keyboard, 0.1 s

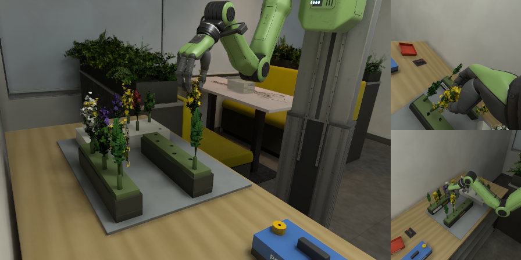R 2 146 763, -4 100 -5, -63 -7 -77, 36, tips 15 21 124, 24 72 125, 7 72 125, -10 40 64. Base. Camera 439, 2 33 94, 100 -6 0

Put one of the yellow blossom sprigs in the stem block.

> f7 q1 x4
